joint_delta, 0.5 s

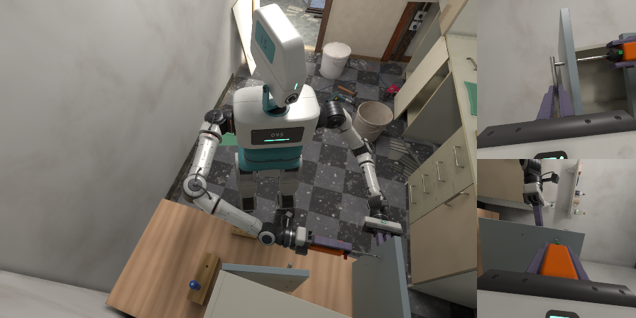R joints 89 18 -106 81 -127 -20 -54, 563 182 324, 25 97 0, -1 0 100, 42. L joints -2 40 -1 101 -3 13 -135, 599 336 255, 93 -28 25, -29 -96 0, 11. Torso joints 393. Base. Camera 761 -130 1187, -56 -3 -83, 4 100 -6

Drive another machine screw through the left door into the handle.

R501500501502501503500490 L498501502506499496501489 B500500500
